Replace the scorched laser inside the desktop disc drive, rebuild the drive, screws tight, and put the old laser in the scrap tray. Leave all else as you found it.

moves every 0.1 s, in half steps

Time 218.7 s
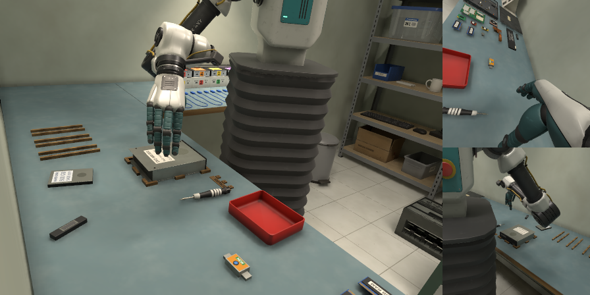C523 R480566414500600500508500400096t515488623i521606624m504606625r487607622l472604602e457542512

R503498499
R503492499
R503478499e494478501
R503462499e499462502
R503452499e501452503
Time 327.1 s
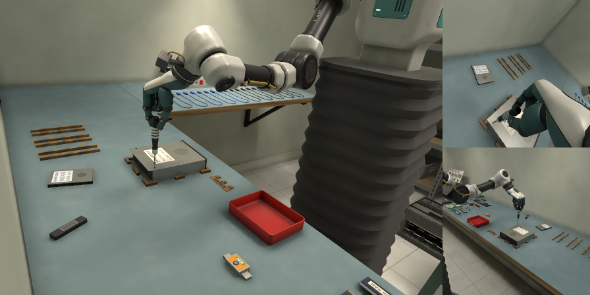C523 R467565434494600498412496547004t515533624i516560625m507544567r491540559l480538554e555532471

R498500502500384502500
R498500502500386502500
R498500500500390502500
R498498498500392502500
R500498498500392500500
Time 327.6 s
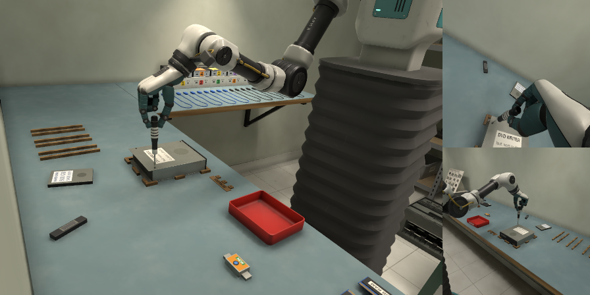C523 R466565434498600494413495451004t515533624i516560625m507544567r491540559l480538554e552540490

R501500496500394500500
R501500496498394500500
R501500496498394498500
R501498496498402498500
R502498496498414500500
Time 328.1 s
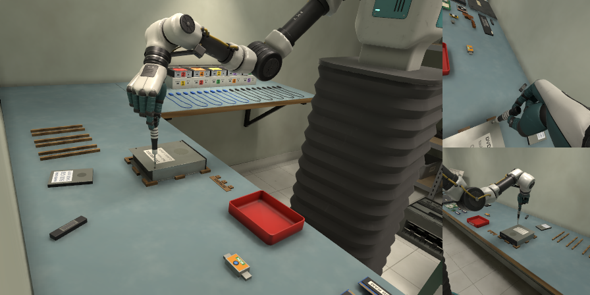C523 R465565433504600495488496401004t515533624i516560625m507544567r491540559l480538554e533529496

R502498496500424500500
R502498498500434500500
R504494499498460500500
R504490501500492500500
R504490502500530500500
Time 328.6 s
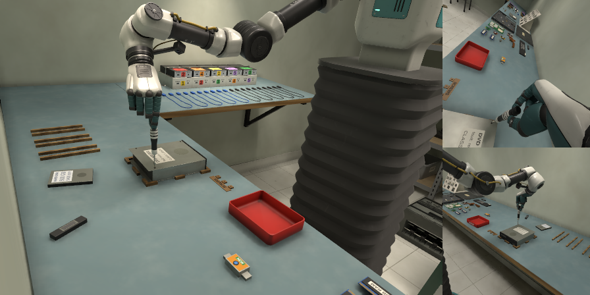C523 R465564432506600497532495405004t515533624i516560625m507544567r491540559l480538554e524517488

R503488504500558500500
R505490505500570500500
R506490503500582500500
R506494501500596500500
R506496501500604502500
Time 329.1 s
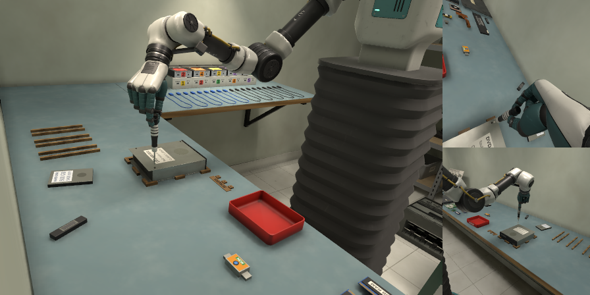C523 R465563433503600494466496406004t515533624i516560625m507544567r491540559l480538554e537533498

R506496501500608502500
R506496501500606500500
R506496501500606500500
R506496501502606500500
R506496499502608500500
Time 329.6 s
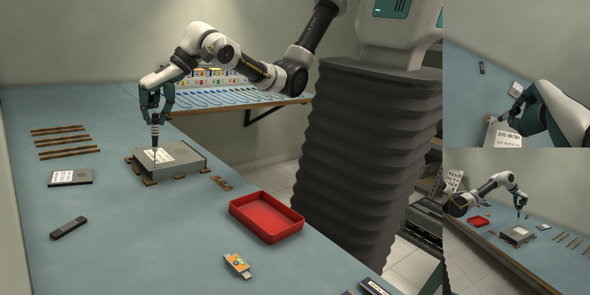C523 R466563434497600494403495474004t515533624i516560625m507544567r491540559l480538554e555540485

R506496497502612500500
R506496497502614500500
R507494495502616500500
R505494495502604500500
R504494497502588498500
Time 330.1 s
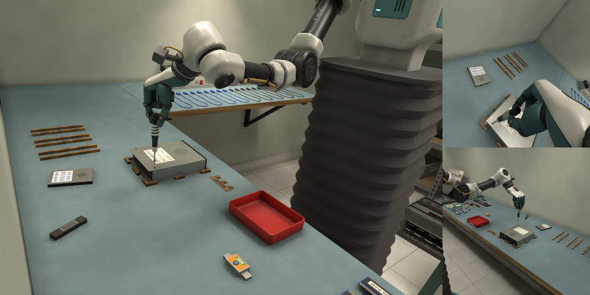C523 R467563433493600499426496567004t515533624i516560625m507544567r491540559l480538554e552527466

R504494499502578498500
R504492499502560500500
R504492501502532500500
hold
hold
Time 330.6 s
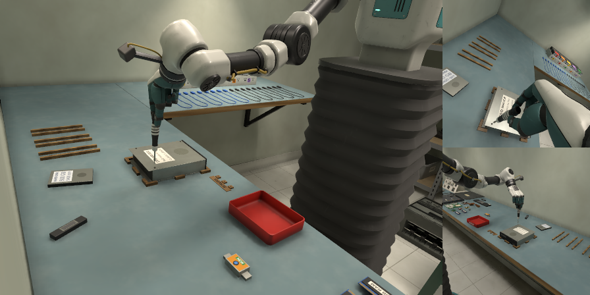C523 R467562433494600503461495592004t515533624i516560625m507544567r491540559l480538554e543514458

hold
hold
R502504498
R502510498
R504510501
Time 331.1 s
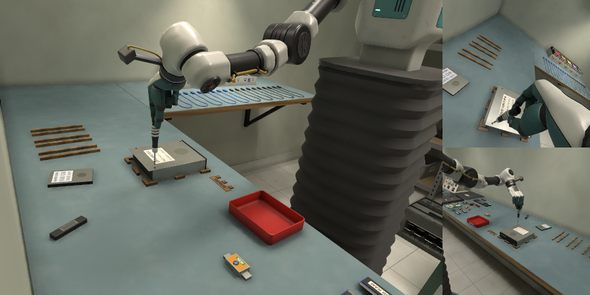C523 R467564433494600503460495592004t515533624i516560625m507544567r491540559l480538554e543513458

R504506501
hold
hold
R502500500498472500500
R502500502498444500500
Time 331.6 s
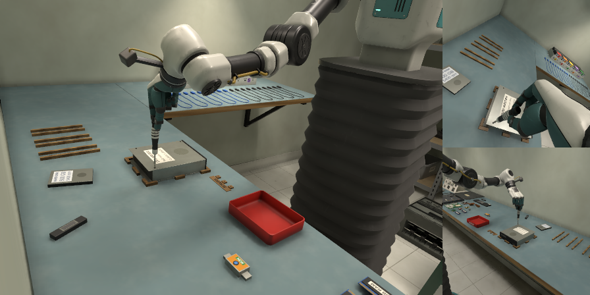C523 R467565433494600502454496589004t515533624i516560625m507544567r491540559l480538554e545516460

R503498504500432500500
R503500504502420500500
R501500504500404500500
R499500504500390500500
R498500502500384502500
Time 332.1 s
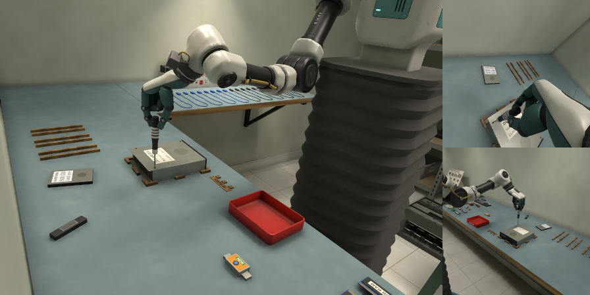C523 R467565434495600497405496530004t515533624i516560625m507544567r491540559l480538554e556535474

R498500502500384502500
R500500500500388502500
R500500498500392500500
R499500496498394500500
R499500496498394500500
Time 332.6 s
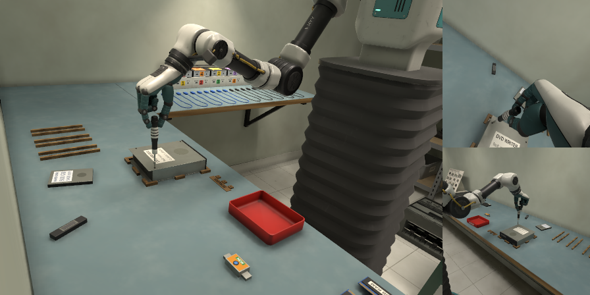C523 R466565434499600494423495437004t515533624i516560625m507544567r491540559l480538554e549539493

R501500496498394500500
R502500496500394498500
R502500496500402498500
R502498496498412498500
R502498496498424500500
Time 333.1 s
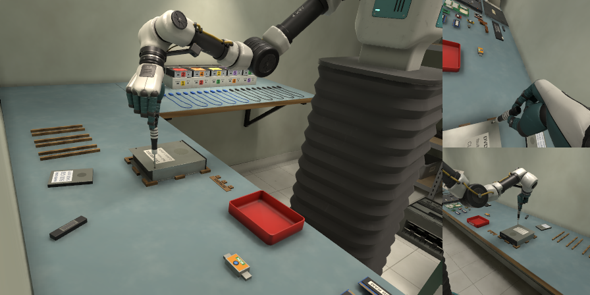C523 R465565433504600496501496400004t515533624i516560625m507544567r491540559l480538554e530526494

R502498498498432500500
R504494499500458500500
R504492501500488500500
R504490502500526500500
R503488504500556500500
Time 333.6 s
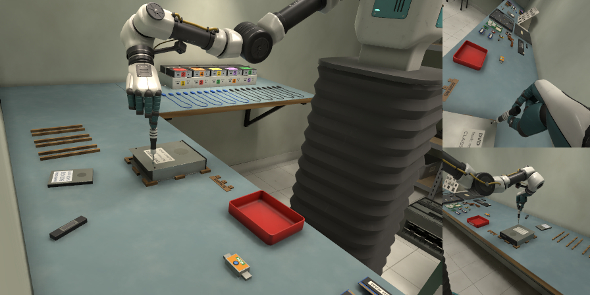C523 R465564432505600496526495403004t515533624i516560625m507544567r491540559l480538554e525519490

R505490505500570500500
R506492503500580500500
R504494501500596500500
R506496501500606500500
R506494501500606502500
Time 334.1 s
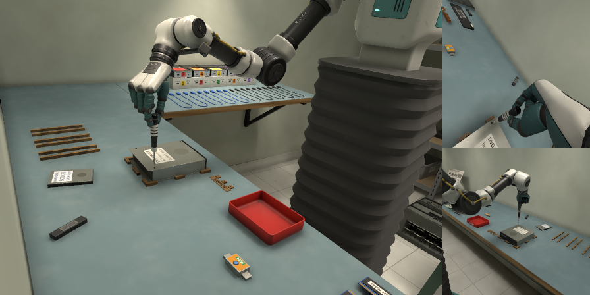C523 R465563433502600494450496413004t515533624i516560625m507544567r491540559l480538554e541536498

R506494501500606502500
R506496501500606500500
R506498501502606500500
R506496499502608500500
R506494497502612500500
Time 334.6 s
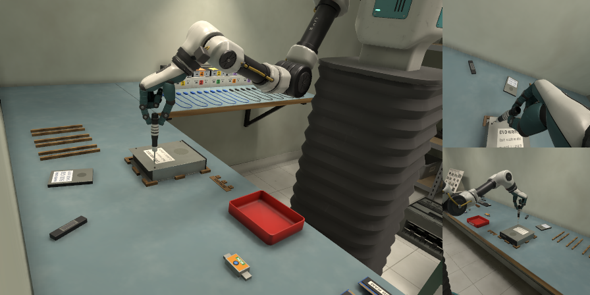C523 R466563434496600494400496492004t515533624i516560625m507544567r491540559l480538554e556539482

R507496495502616500500
R507496495502616500500
R506494497502606500500
R504492497502588498500
R504494497502576498500
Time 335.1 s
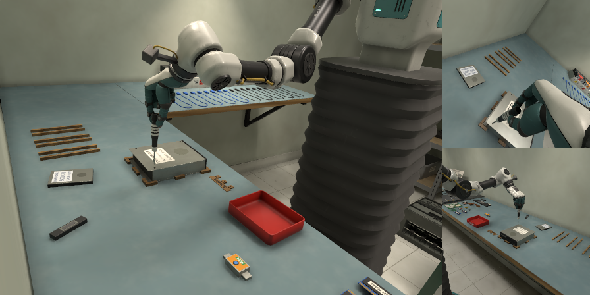C523 R467563433493600500436496577004t515533624i516560625m507544567r491540559l480538554e550524464

R504494499502562500500
R504494501502536500500
hold
hold
hold
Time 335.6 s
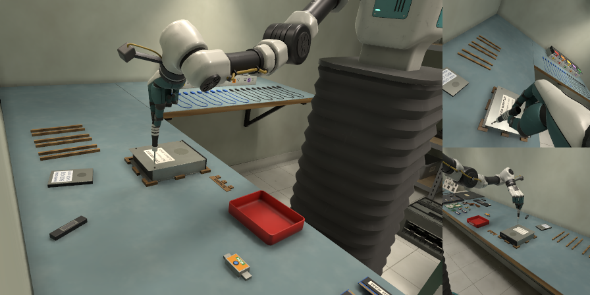C523 R467562433494600503461495592004t515533624i516560625m507544567r491540559l480538554e543514458

hold
R504502501
R504508501
R504510501
R502506500
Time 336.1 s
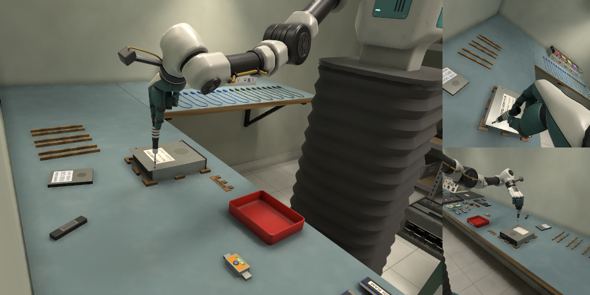C523 R467564433494600503461495592004t515533624i516560625m507544567r491540559l480538554e543514458

hold
hold
R502500500500472500500
R502500502500444500500
R505498505500432500500
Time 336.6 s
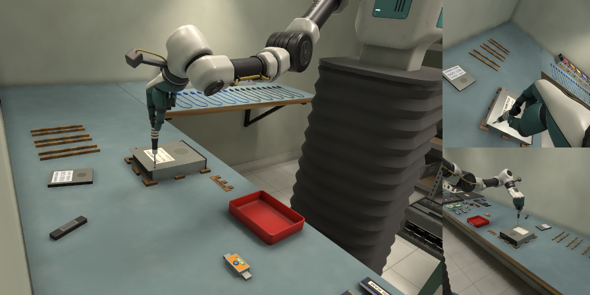C523 R467565433494600501444495582004t515533624i516560625m507544567r491540559l480538554e547521462

R503500504500422500500
R502500502500404502500
R499500504500390502500
R499500504500384500500
R498500502500384500500
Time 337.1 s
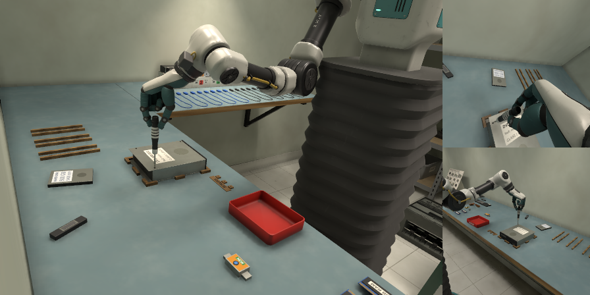C523 R466565434495600496401496510004t515533624i516560625m507544567r491540559l480538554e557537478

R498500500500388502500
R498500498500392502500
R500500498500394500500
R501498496498392500500
R501498496498392498500
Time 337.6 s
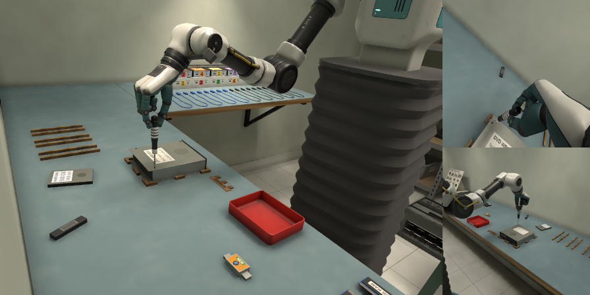C523 R466565433500600494436495423004t515533624i516560625m507544567r491540559l480538554e545538496

R501500496498394498500
R501500496498402500500
R502498496498414500500
R502498496500424498500
R502498496500432498500
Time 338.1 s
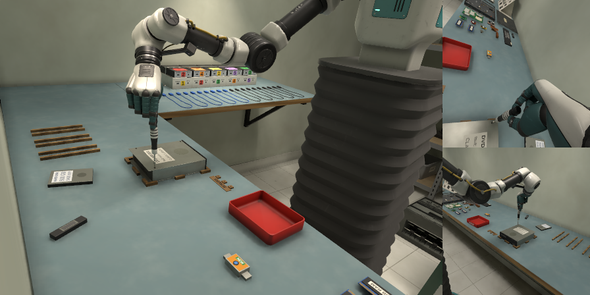C523 R465565433505600496514495401004t515533624i516560625m507544567r491540559l480538554e528522492

R504494499498458500500
R504490501500488500500
R503490504500526502500
R504488502500556502500
R505490505500568500500
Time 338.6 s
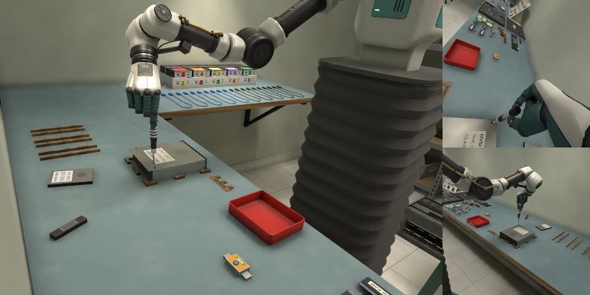C523 R465564433505600496513495401004t515533624i516560625m507544567r491540559l480538554e528523493

R506490503500580500500
R506496503500596500500
R506496501500606500500
R506494501500608502500
R506494501500606502500
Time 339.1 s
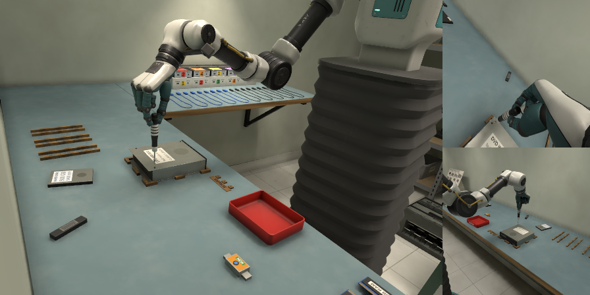C523 R466563434500600493434495425004t515533624i516560625m507544567r491540559l480538554e545538496

R506496501500606500500
R506496499500606500500
R506496499502608500500
R506496497502612500500
R507496495504614501500
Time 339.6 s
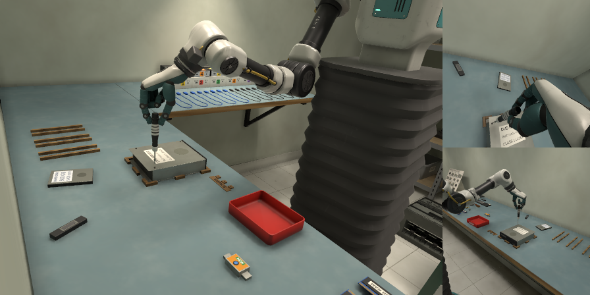C523 R466563434495600495401496513004t515533624i516560625m507544567r491540559l480538554e557537478

R507496495504616501500
R506494497502604500500
R506492497502588500500
R504494499502576500500
R504494499500564500500
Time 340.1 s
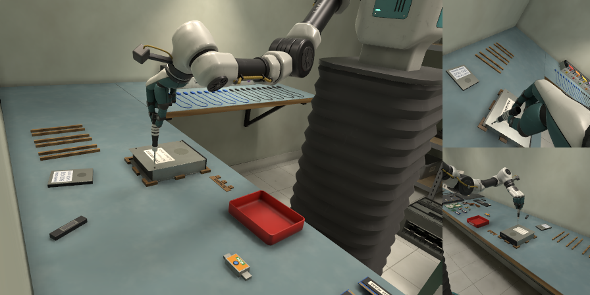C523 R467563433493600502447495585004t515533624i516560625m507544567r491540559l480538554e547520461

R504494501500534500500
R504494501500510500500
hold
hold
hold
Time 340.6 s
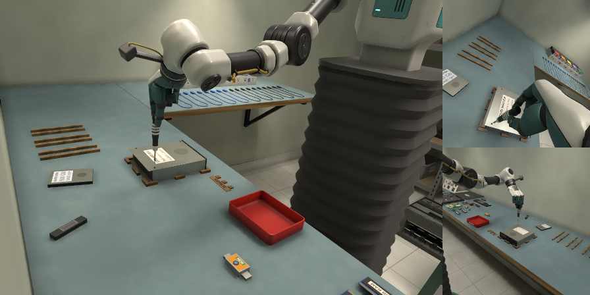C523 R467562433494600503461495592004t515533624i516560625m507544567r491540559l480538554e544514459

R502504500
R502510500
R502510500
R502504500500500500500
R504500501
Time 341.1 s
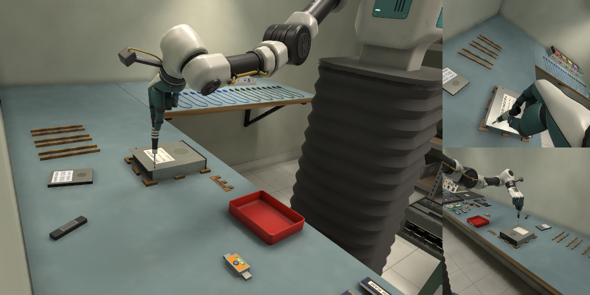C523 R467565433494600503460495592004t515533624i516560625m507544567r491540559l480538554e543514459

hold
hold
hold
R502500500500472500500
R502500502500442500500
R503500504500430500500
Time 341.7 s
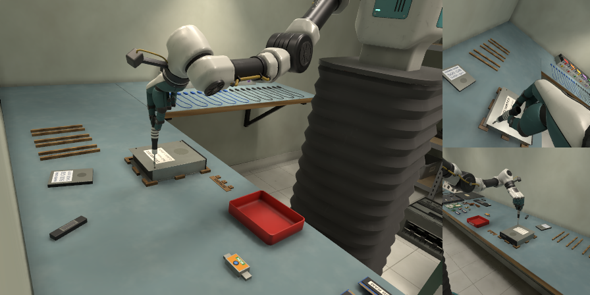C523 R467565433494600501443495582004t515533624i516560625m507544567r491540559l480538554e548521462

R503500504500418500500
R499500504500400500500
R499500504500388502500
R498500504500384502500
R498500502500384502500
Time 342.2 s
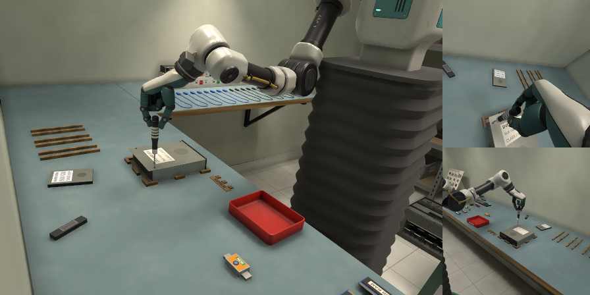C523 R466565434495600496400495508004t515533624i516560625m507544567r491540559l480538554e557538479

R498500500500388502500
R498500498500392500500
R501500496500394500500
R501500496500394500500
R501500496498394500500
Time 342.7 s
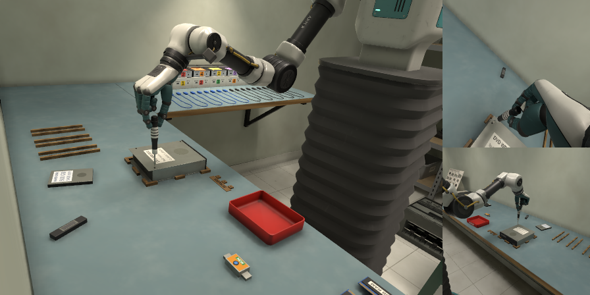C523 R465565434500600494438495422004t515533624i516560625m507544567r491540559l480538554e545538496

R501500496498394498500
R500500498498402498500
R501500496498414500500
R502500496500424500500
R504498499500434500500
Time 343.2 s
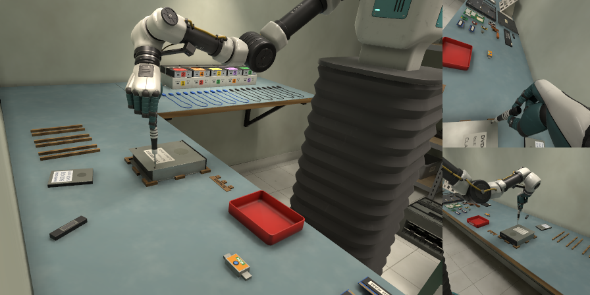C523 R465565433504600496516495401004t515533624i516560625m507544567r491540559l480538554e527522492

R506494499500460498500
R504490501500490500500
R504490502500528500500
R505488505500556500500
R505490505500570500500
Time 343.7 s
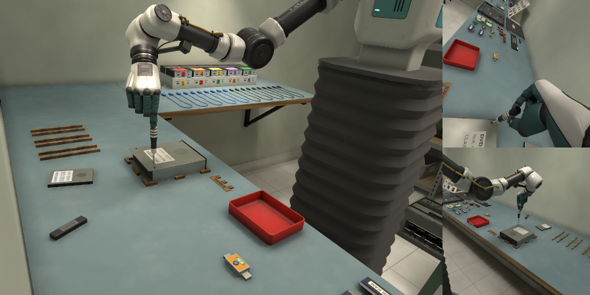C523 R465564433505600496513495401004t515533624i516560625m507544567r491540559l480538554e528523493

R504492502500582500500
R506494501500598500500
R506496501500606502500
R506496501500608502500
R506496501500606500500
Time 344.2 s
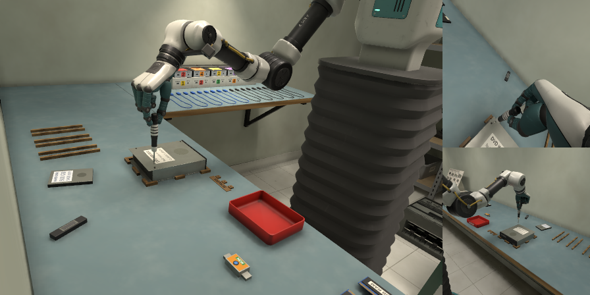C523 R465563434500600493433495426004t515533624i516560625m507544567r491540559l480538554e546538496

R506494501500606500500
R506496501502606500500
R506496499502610500500
R506496497502612500500
R507496495502614500500
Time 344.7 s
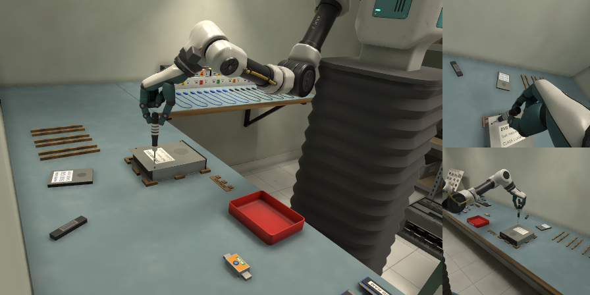C523 R466563434495600495401496515004t515533624i516560625m507544567r491540559l480538554e557537477

R507496495504614501500
R506494497504602501500
R504492497502586500500
R504494497500578498500
R504494499500560498500
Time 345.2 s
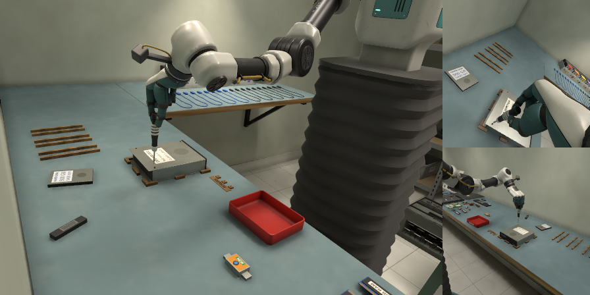C523 R467563433494600502448495585004t515533624i516560625m507544567r491540559l480538554e547519461

R504494501502530500500
R504494501500510500500
R506496501
hold
R504500501
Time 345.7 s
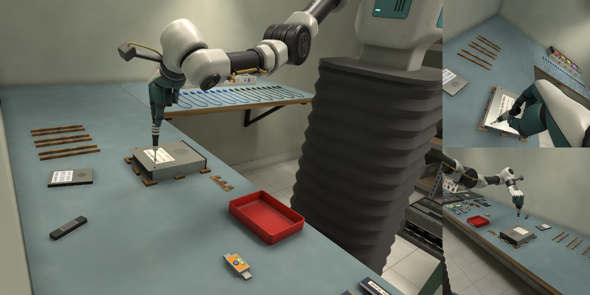C523 R467562433494600503461495592004t515533624i516560625m507544567r491540559l480538554e544514459

R502506500
R502510500
R504508501
R504502501
hold
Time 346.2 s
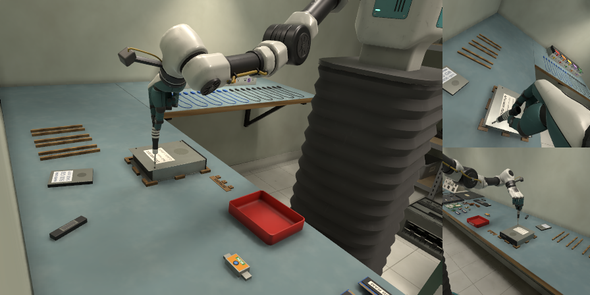C523 R467565433494600503461495592004t515533624i516560625m507544567r491540559l480538554e543514459

hold
hold
R502500500500472500500
R502500500500444500500
R503500504502430500500
R503500504500416500500
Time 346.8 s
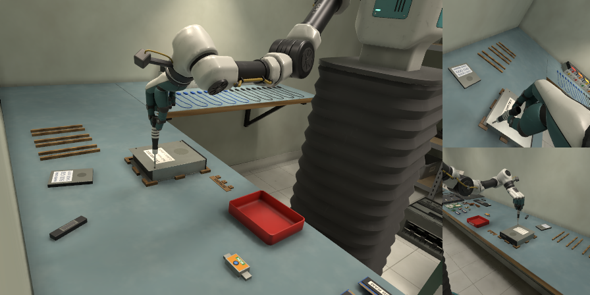C523 R467565433494600501434495575004t515533624i516560625m507544567r491540559l480538554e550524464

R501500504500402500500
R499500504500394502500
R498500504500392502500
R498500502500392502500
R498500500500392500500
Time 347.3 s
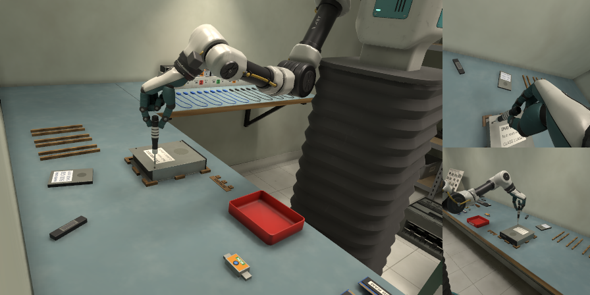C523 R466565434495600496400495492004t515533624i516560625m507544567r491540559l480538554e557539482

R500500498500394500500
R500500498500396500500
R501500496498396500500
R501500496498396500500
R500496498498426500500
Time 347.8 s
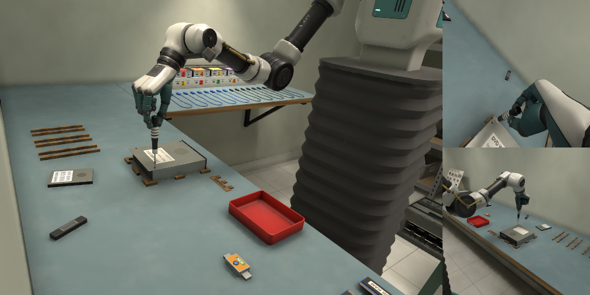C523 R466565434500600494448495415004t515533624i516560625m507544567r491540559l480538554e542536497

R502490500498468500500
R504486499
R504480499
hold
R502490500
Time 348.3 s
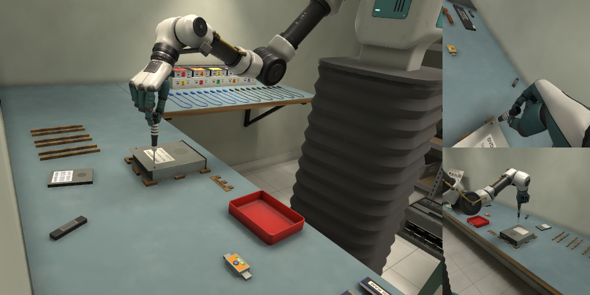C523 R466562433501600493461494408004t515533624i516560625m507544567r491540559l480538554e539534499

hold
hold
R494490513500540500500
R489486527500582500500
R485488536498602500500
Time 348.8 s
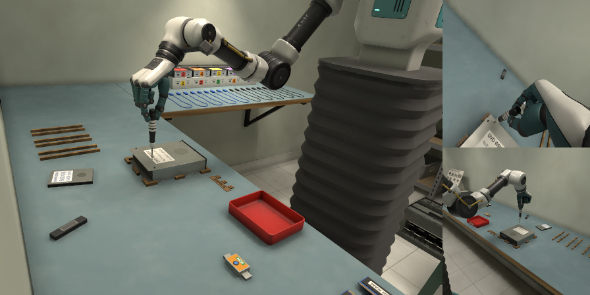C523 R463561437499600493430495429004t515533624i516560625m507544567r491540559l480538554e543537499

R481492540498604500500
R477496541500604500500
R475498541502606500500
R475498541502606500500
R477498541502606500500
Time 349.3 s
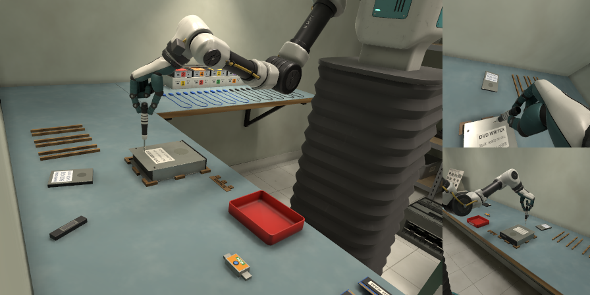C523 R456561448495600495401495515004t515533624i516560625m507544567r491540559l480538554e549538489

R477500541502606500500
R475500541502604500500
R475504541502594500500
R475508541502586500500
R482506532502566500500
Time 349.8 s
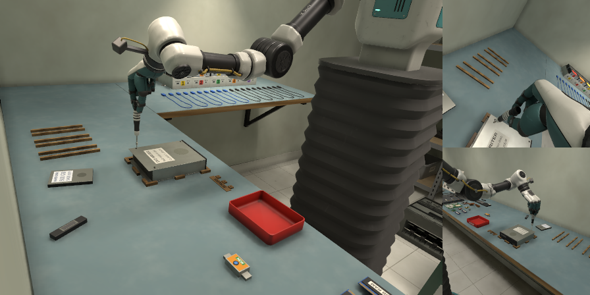C523 R449563459494600501446495584004t515533624i516560625m507544567r491540559l480538554e538525477

R492500517502536502500
hold
hold
hold
hold
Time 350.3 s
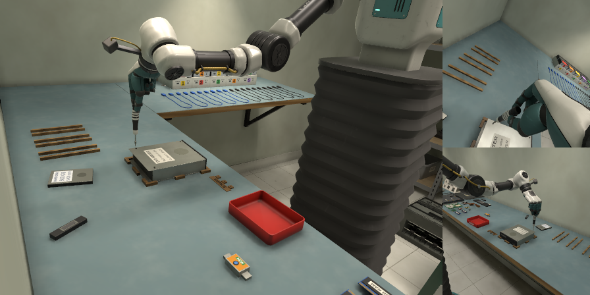C523 R448564460493600503454494589004t515533624i516560625m507544567r491540559l480538554e535521475

R504492502
R506488503
R506490503
hold
hold
R502504502
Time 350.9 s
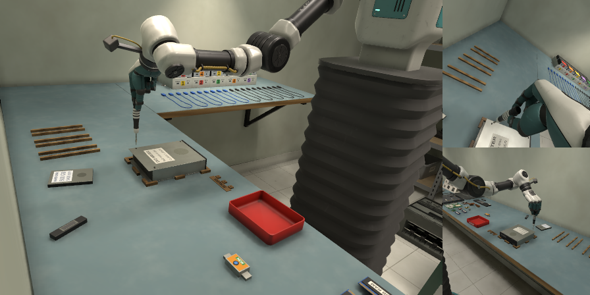C523 R449563461493600503454495589004t515533624i516560625m507544567r491540559l480538554e535521476

R502510502500500498500
R502510502
R502504500
hold
hold
R504496499
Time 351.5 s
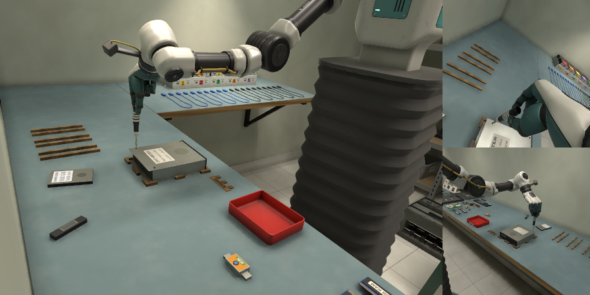C523 R449565461494600503454495589004t515533624i516560625m507544567r491540559l480538554e534521476

R504492499
hold
R502494498
R502498498
R502500500
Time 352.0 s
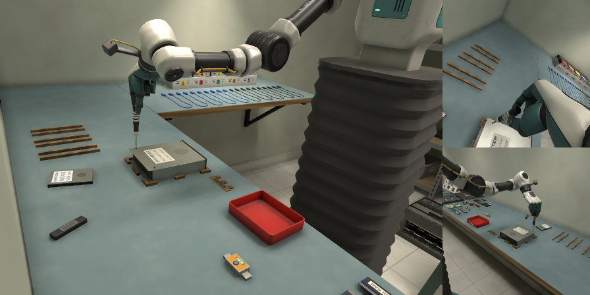C523 R449565460494600503454495589004t515533624i516560625m507544567r491540559l480538554e534521475

R504500501
hold
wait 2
R502496500
R502492500
hold
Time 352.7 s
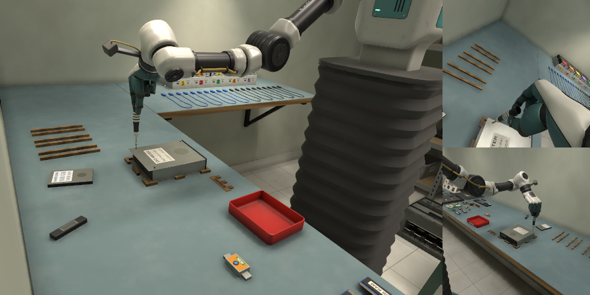C523 R449565461494600503454495589004t515533624i516560625m507544567r491540559l480538554e534521475

hold
R502498500
R502500500
R502500500
hold
R504498501
